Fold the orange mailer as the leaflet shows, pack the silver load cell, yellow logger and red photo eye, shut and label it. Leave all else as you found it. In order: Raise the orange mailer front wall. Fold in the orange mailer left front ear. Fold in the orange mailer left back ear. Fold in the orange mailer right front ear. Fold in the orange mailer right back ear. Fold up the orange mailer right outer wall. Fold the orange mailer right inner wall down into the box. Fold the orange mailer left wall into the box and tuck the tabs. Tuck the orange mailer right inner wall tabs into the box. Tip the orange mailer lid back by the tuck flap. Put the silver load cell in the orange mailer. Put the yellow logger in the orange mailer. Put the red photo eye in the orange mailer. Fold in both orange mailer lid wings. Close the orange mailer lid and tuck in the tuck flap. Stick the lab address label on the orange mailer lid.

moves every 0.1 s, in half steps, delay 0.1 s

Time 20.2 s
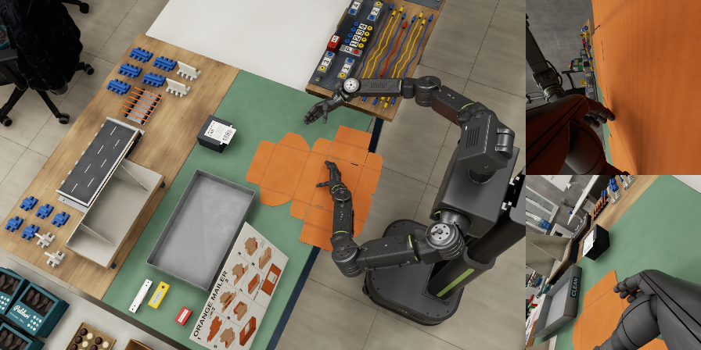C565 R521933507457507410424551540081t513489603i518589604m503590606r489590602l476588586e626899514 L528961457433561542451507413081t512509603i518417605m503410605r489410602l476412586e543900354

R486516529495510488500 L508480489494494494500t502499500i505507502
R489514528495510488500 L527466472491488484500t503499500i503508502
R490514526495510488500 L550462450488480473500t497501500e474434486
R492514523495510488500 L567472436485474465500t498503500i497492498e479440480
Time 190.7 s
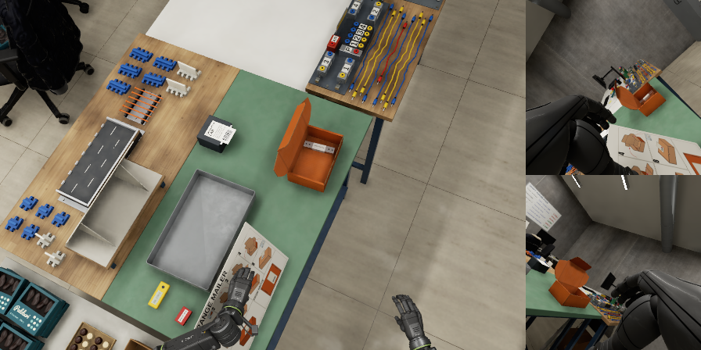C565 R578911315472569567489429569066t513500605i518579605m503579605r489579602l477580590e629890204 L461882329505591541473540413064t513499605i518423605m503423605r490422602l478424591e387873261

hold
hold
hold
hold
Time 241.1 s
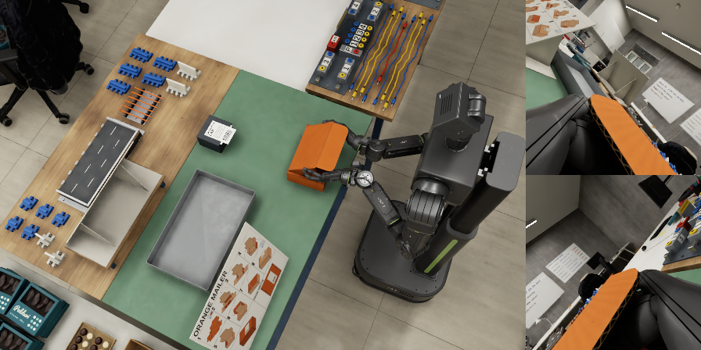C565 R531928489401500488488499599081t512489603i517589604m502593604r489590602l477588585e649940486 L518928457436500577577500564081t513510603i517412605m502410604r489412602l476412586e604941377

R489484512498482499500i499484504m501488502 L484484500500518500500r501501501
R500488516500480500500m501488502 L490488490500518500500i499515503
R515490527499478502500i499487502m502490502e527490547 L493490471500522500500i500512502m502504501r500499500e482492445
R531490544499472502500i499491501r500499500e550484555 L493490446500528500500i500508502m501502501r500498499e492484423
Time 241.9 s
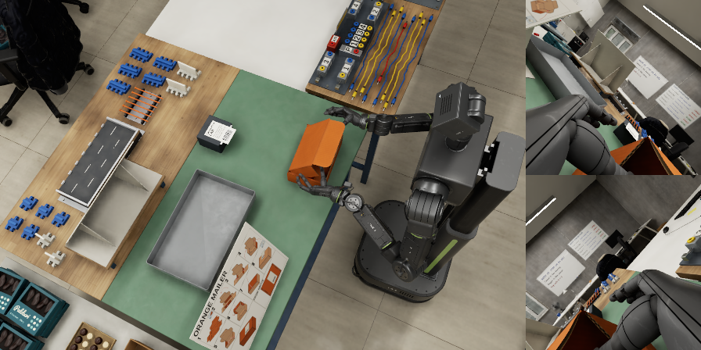C565 R539924503409501459459500591078t513490603i517576608m503584606r489589602l477588585e659935504 L513925441462501593593500538080t513510603i517423608m504412606r489410602l476412586e599936357

R512416495548460488500i501511497 L469514478495542502500
R498406470559460484500 L465522501493540501500
R493406462562460482500 L464524508491540500500
R492408457562462482500 L465524506490540501500
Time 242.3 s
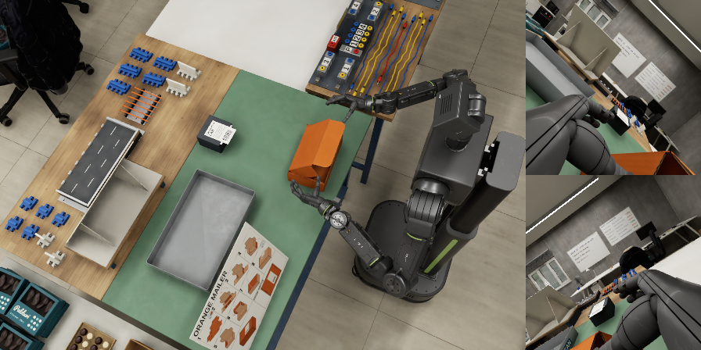C565 R541910503422521441437481576081t513490603i518588604m503589606r489590602l477588585e661916534 L509927438487504599599501513081t513510603i518415605m504410605r489410602l476412586e588927342

R487418449562462482500 L468524505490540501500
R474434435562462482500 L467524507490540501500
R459452421564462483500 L466526509488540500500
R446468404564460483500 L466526509488540500500
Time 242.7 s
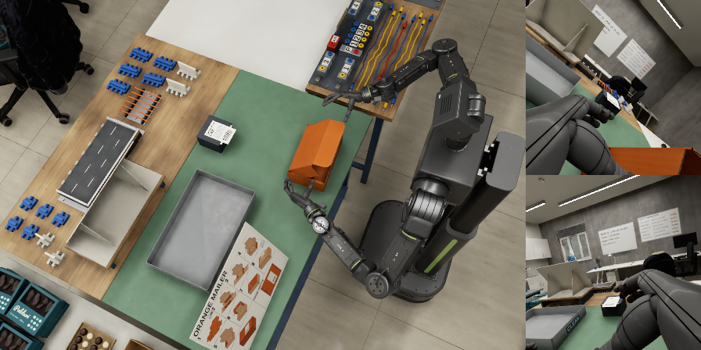C565 R538898493440551439420465549081t512489603i518589604m503589606r490590602l477588585e647893551 L504931439512509599599502488081t513510603i518415605m504410605r490410602l476412586e572919338

R438476393564458483500 L466528511488540500500
R435480386564458483500e325450474 L469528515490540501500
R434482384564458483500 L473528524490536501500
R435482382564458483500 L484530537493526501500
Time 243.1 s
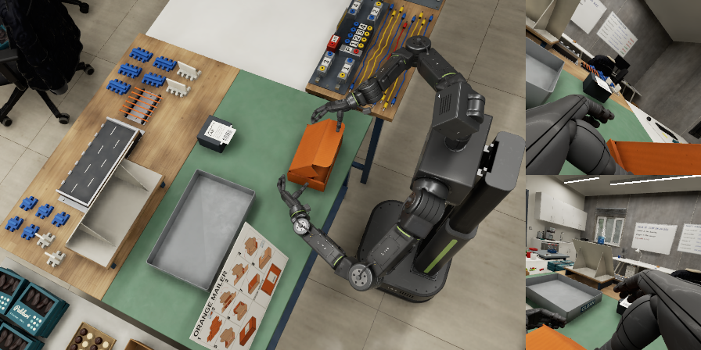C565 R528895476460577451409462515081t512489603i518589604m503589606r490590602l477588585e620887551 L498937442535515592593501464081t513510603i518415605m504410605r490410602l476412586e558913342

R447484400556464485500 L497526539495516502500
R469488435536478492500 L502516529
L505504512497502501500
hold
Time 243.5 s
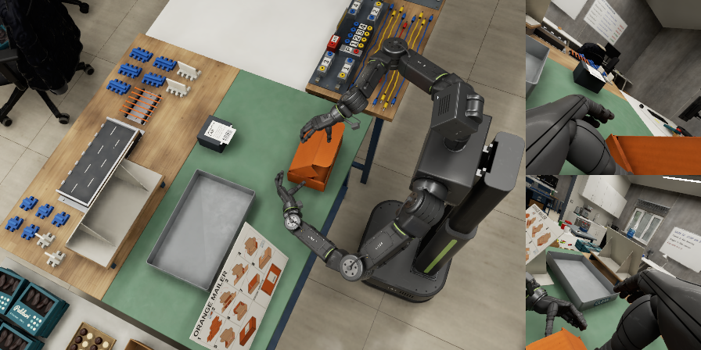C565 R520894462474592470406469487081t513489603i518589604m503589606r490590602l477588585e595876541 L497941447544517588589500455081t513510603i518414605m504410605r490410602l476412586e551913350

L504498502
R502500501500500500500
hold
hold
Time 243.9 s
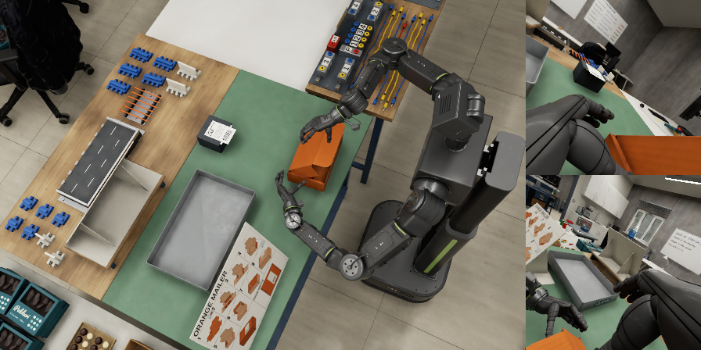C565 R520894461474592470406469486081t513489603i518589604m503589606r490590602l477588585e594875540 L497941447544518588589500455081t513510603i518414605m504410605r490410602l476412586e551913351

hold
R504500500t500502501i500499500l500499500 L505498503
R508508498t500510501i500494501m500494499r500494500l500495503 L512502516
R511518497i500489501m500488500r500488500l500492504 L520506529
R514524496i500493501m500488500r500488500l500493504 L527508526
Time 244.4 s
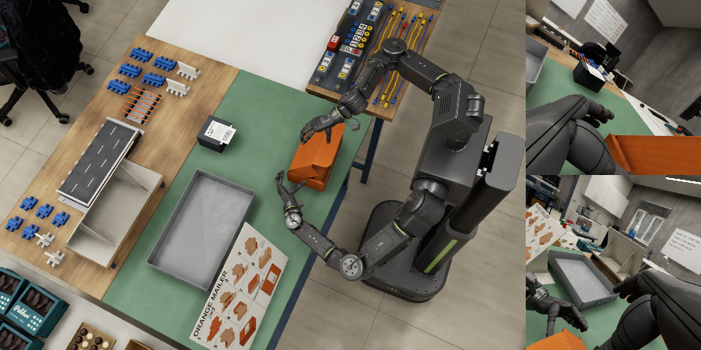C565 R520894461474592470406469487081t513492604i518587605m503588605r490588602l477587586e594875540 L497941448544518588589500455081t513510603i518414605m504410605r490410602l476412586e551913351

R515526494t500505500i500495500m500495500r500496500l500494503 L527510513
R516528493i500499500m500501500r500497500l500498501 L524512502
R515528494t500515501i500493501m500498500l500498501 L515512497
R515528494t500502500i500498500 L508508498
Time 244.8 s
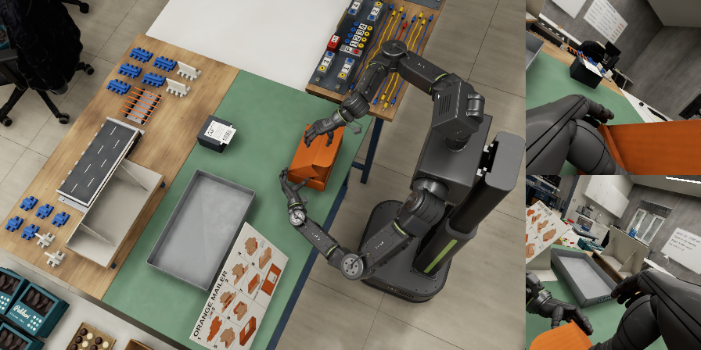C565 R522899460474592470406469487064t513501604i518578605m504578605r490578602l477579590e595879540 L501943451544518588589500455081t513510603i518414605m504410605r490410602l476412586e552915351

R516528495t500509500i500496500 Lt498500500
R516528495500498500500t500495499i500501499e506510501
R516528495499498497500 Lt495501499
R511530497501498489500t500494500 Lt494502499
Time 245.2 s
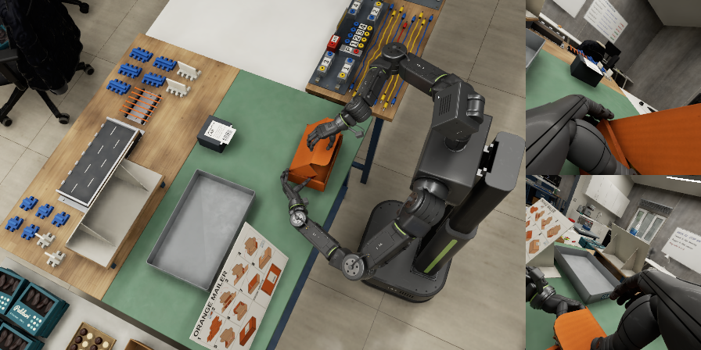C565 R524904459474592470406469486053t513509605i518574606m504576605r490576602l477578591e596882540 L502944451544518588589500455081t516510604i518414605m504410605r490410602l476412586e553915351

R507534495503500481500t500495500
R507540495504500480500 Lt493502499
R514542492501500485500t500497500
R520546493 Lt492502499
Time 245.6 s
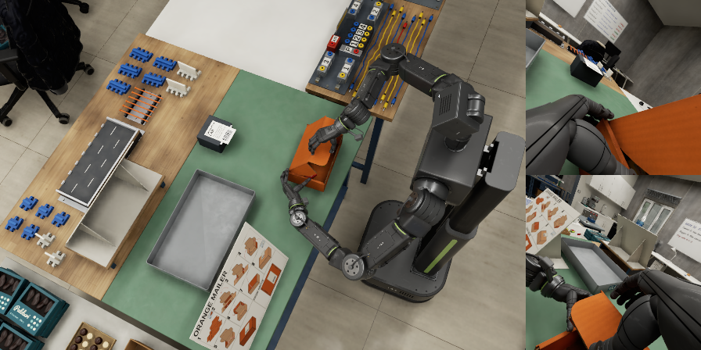C565 R526910458482594471404477485060t512503604i518576605m504576605r490576602l477578591e595882539 L502944451544518588589500455081t516510604i518413605m504410605r490410602l476412586e553915351

R524548493500500500500 Lt491502498
R520556497500500504500
R513560501498502508500t500502500m498505501 Lt491503498
R502564505498502512500m498507502 Lm500502500r500501500
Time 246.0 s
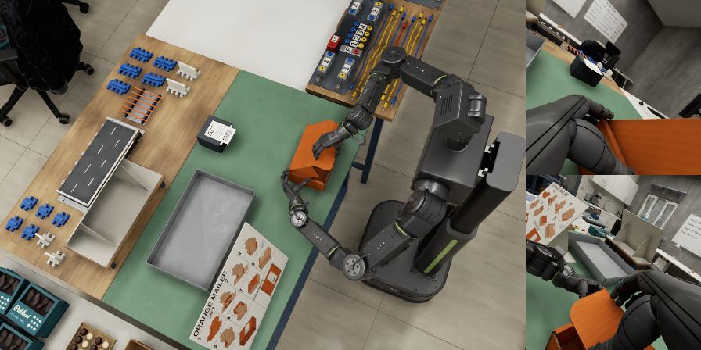C565 R530917456483594471404478485061t513500604i518576605m506571604r490576602l477578591e597887539 L502944451544517588589500455081t514509604i518413605m503409605r489409602l476412586e553915351

R493562508499502515500t498506500m498508502 Lt491503498
R480556512499502511500t498508500m497511503e516532495 Li500498499m500506501r500504501
R465548515t498510501 Lm500509502r501506502
R451536519t498512500m497515504 Lt501500500m501514503r501510503
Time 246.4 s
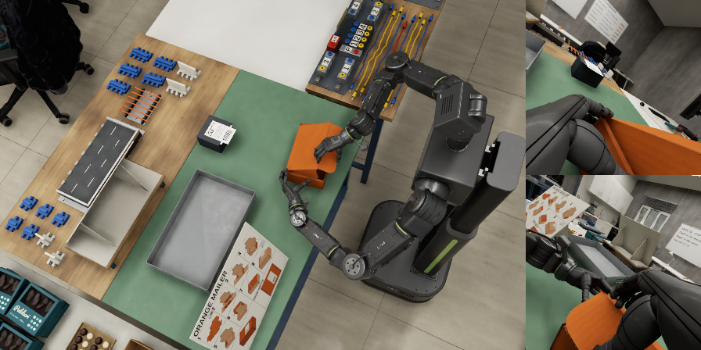C565 R530926457475592470406470485062t514496604i518576605m505566602r490576602l477578591e602895539 L501944450543518588590500456081t507512602i518411604m503401603r489403600l476412586e553915352

R446528519t497514500m496519504 Lt506499501m502519505r502513504
R456518514500500500500t497518500m495525505 Li498500500m503524506r502516505
Rt497521500m495528505 Lt504499501m504529507r503518506
Rt499523500m495530505 Li497503501m505534508r505521507
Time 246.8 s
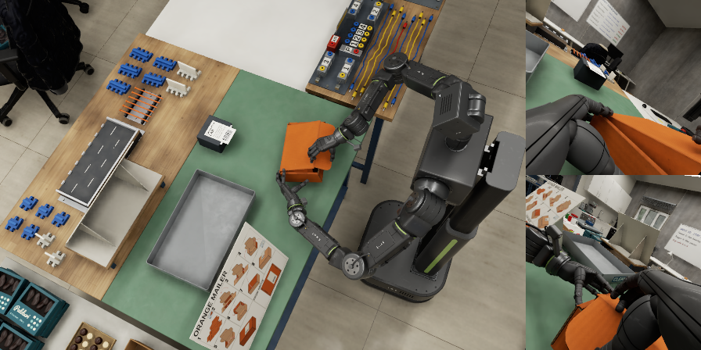C565 R524930460474592470406469486063t512492603i518576605m504560600r490576602l477578591e601895538 L499945450541518589591500458081t511512602i519408603m499391598r486396596l476412586e553915352

Rt501525500m496532505 Lm506537508r505524508
Rt502526499m496533504 Li497505502m506541508r506527508
Rt503528499m497534504 Li497506502m506544507r506529508
Rt503529498m497535503 Lm507547506r506530508
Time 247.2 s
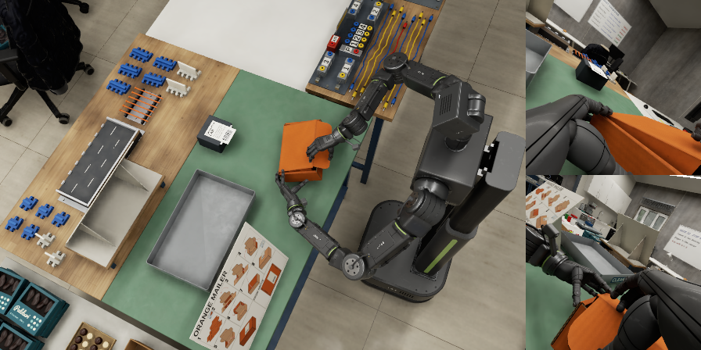C565 R523929461474592470406468486062t510494603i518576605m503562600r490576602l477578591e601895538 L499945450540519590591500459081t512511603i519408603m498391598r486397596l476412586e553915351

Rt504529497m498534502 Li496507502m507547506r507531508
Rm498534502 Lm508548505r507533508
Rt504528497m498533502 Li496507502r507535507
Rt505526497m497532502 Li496508502r507537507
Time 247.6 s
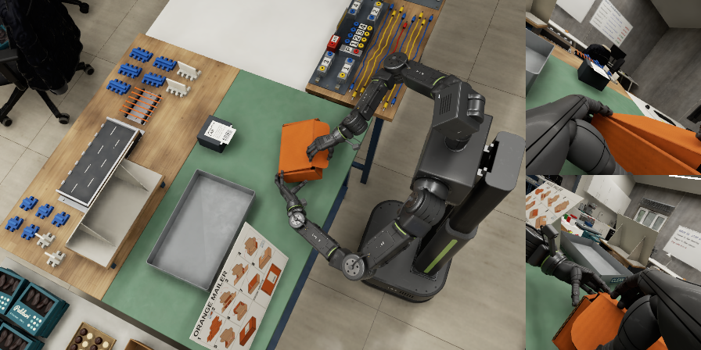C565 R523929461473592470406468486060t510499604i518576605m504567600r490576602l477578591e601895539 L498945449539519590592500460081t512511603i519409603m497393598r486400598l476412586e553915351

Rt505526497 Lm509547505r508538506
Lr508538505
Rm497530503 Li496507502r508537504
Lm510545504r508537504
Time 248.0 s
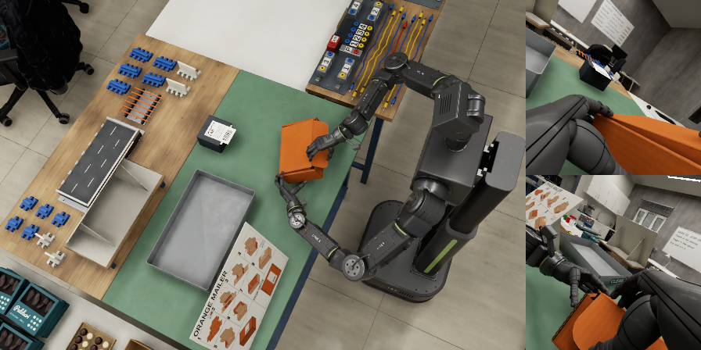C565 R523929461472591470407467486059t513501604i518576605m504568599r490576602l477578591e602895539 L498945449539519590592499460081t512511603i519411604m498396599r486404600l476412586e553915351

Li495506502
Rt503526497m497529504
Lr508537503
R489518496 Lm510545503
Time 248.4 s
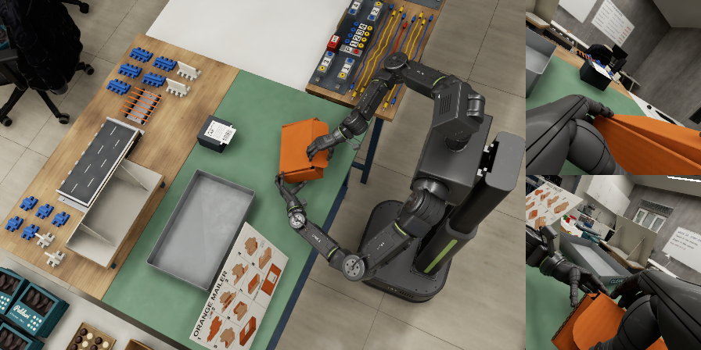C565 R523929461472591470407467486059t512501604i518576605m504568599r490576602l477578591e602895539 L498945448539519590592499461081t512511603i519411604m498397600r486405600l476412586e553915351

R497514496m497528504 Li494505501m511544503r509536503
R505512496t503527498m497528505 Lm511544503
R512510495
R514508496m497527505 Li493501500m510541502
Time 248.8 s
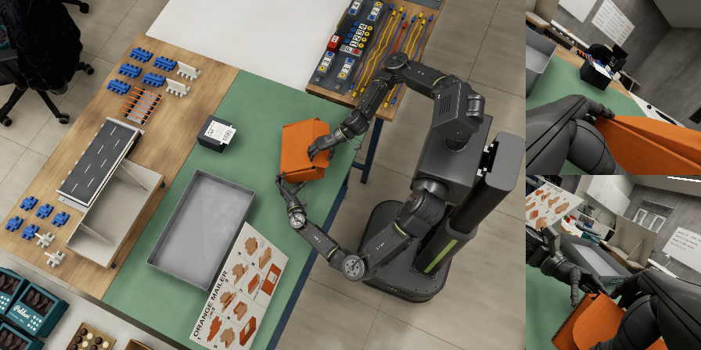C565 R525928461472591470407467486059t512500604i518576605m503568599r490576602l477578591e602895539 L498946448539519590592499461081t512511603i519415606m500401602r488409601l476412586e553915351

R514504496m498527505 Li493500499m510538500r507529501
R515502497 Li494498499
R516502495m498526505 Li496499499m507532499r505522501
R516502495 Li497499499r504519500
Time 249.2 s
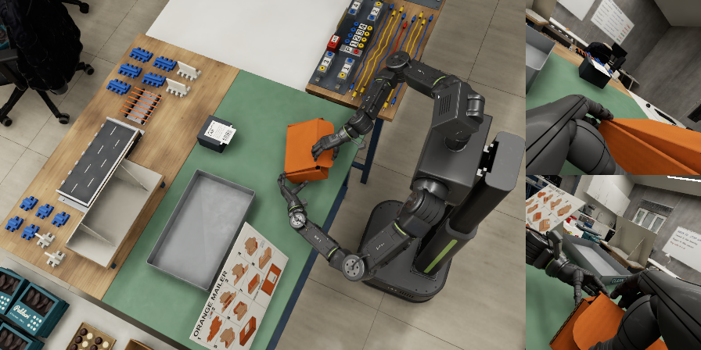C565 R529927460473591470406467486058t513501604i518576605m503569599r490576602l477578591e604895540 L499946449540519590591498459081t512511603i516414605m505412604r492419604l476412586e553915351

R516500495t502525498m499524504 Lm505527499r503516500
R516496495t502523498m499522503e498490504 Li501497499m504524500r502513500
R518492496m499522502 Li502496499m503522500r501510501
R519490499t500517498m499520502 Li503495498m502519500r501508501
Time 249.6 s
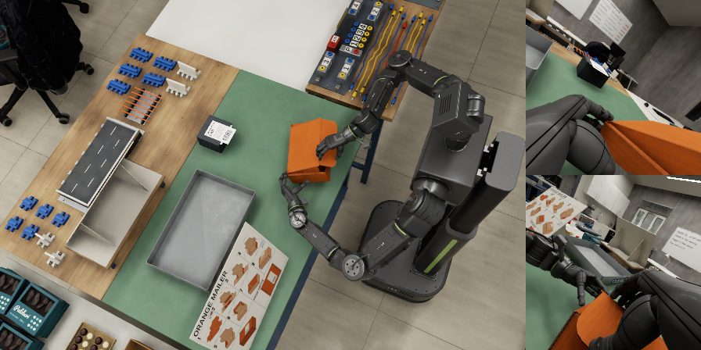C565 R533925460473591470406467486055t514508605i518576605m503575603r490577602l477578591e606895541 L500946449541519589591499458081t512511603i516416606m508418605r495424604l476412586e553915351

R520484497t500514499r500498500 Lm501516500r500506501
R520478497t499510499m499515501 Lm501512500r500503501
R521468495t499506499m500512500r500496500 Lm501508501r499496500
R520458497t498501500m500509500r500494500 Li499496499m501503501r499492499
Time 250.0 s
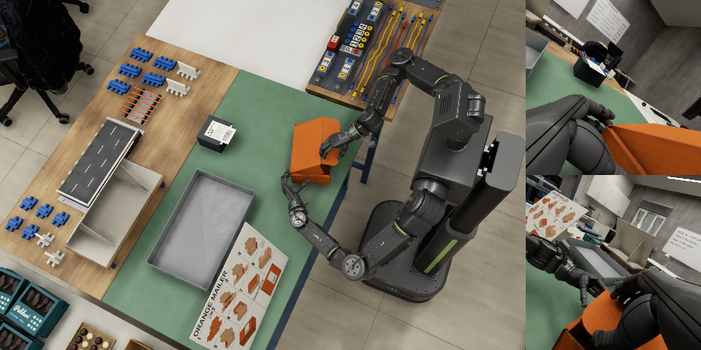C565 R537922459473592470406468486050t515517605i518576605m502583606r489580602l477578591e607893543 L501945450543518589590499457078t512511603i519415606m509425606r495427605l476412586e553915351

R514444499t498497500m501494500 Lm501498500r497488498
R507434499t498494500m501486500r500499500 Lm501494500r496488498
R495430502t499488500m501486499r500501500e477452504 Li499498499m499491500r496491498
R487438499t500488500 Lm495487499
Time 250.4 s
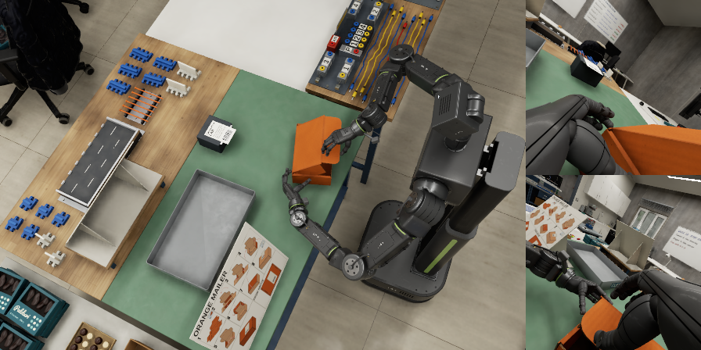C565 R539913459474592470406469486052t513516605i518576605m503584606r489574602l477578591e605889544 L502945451544518588589500455080t512511603i519412605m509425607r492415604l476412586e553915351

R488458500 Lm495489498
Rm500499500 Li499500500m496492498
R500494500t500498500
hold
